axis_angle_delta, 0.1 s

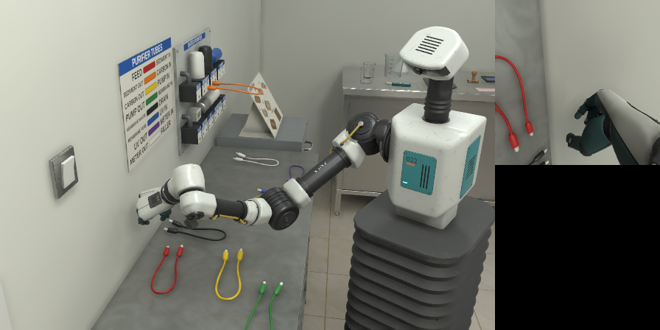R 514 -563 970, -46 -51 -73, 82 -55 -13, 17, tips 15 24 124, 15 69 126, 7 44 74, -10 40 66, -22 39 60. Base. Camera 1272 417 1668, -70 -59 -40, -65 76 0

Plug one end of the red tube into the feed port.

position: -2.2 -0.5 -3.3; rotation: -0.48 0.08 -0.87 13.7; gripper: 1.6; thumb: 0.0 0.0 0.0; index: 0.0 0.0 0.0; middle: 0.0 0.0 0.0; little: 0.0 0.0 0.0
base: 0.0 0.0 0.0
